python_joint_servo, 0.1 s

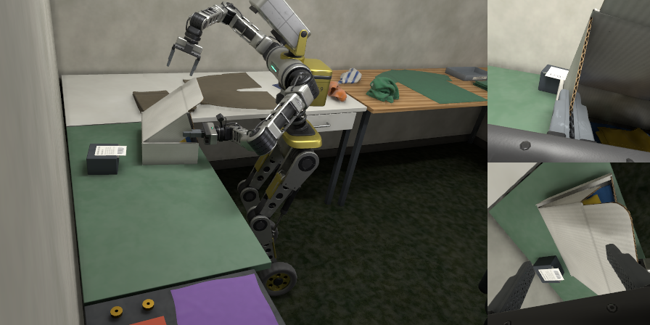R joints 124 31 -107 97 104 -74 -21, 500 -98 331, 34 10 -94, -94 12 -32, 93. L joints 57 40 -105 116 -42 -88 110, 488 139 139, 100 3 0, 3 -100 2, 2. Torso joints 427. Base. Camera 646 1633 895, -23 -83 -50, -97 20 11
right.servo_j([2.166, 0.550, -1.875, 1.685, 1.818, -1.289, -0.374])
right.gripper.move(0.093)
left.servo_j([0.988, 0.702, -1.834, 2.020, -0.729, -1.535, 1.915])
left.gripper.move(0.002)
torso.move(0.427)
base.move(0.000, 0.000, 0.000)

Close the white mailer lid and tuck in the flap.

right.servo_j([2.162, 0.379, -1.874, 1.558, 1.878, -1.341, -0.412])
right.gripper.move(0.096)
left.servo_j([0.988, 0.702, -1.835, 2.019, -0.732, -1.532, 1.919])
left.gripper.move(0.000)
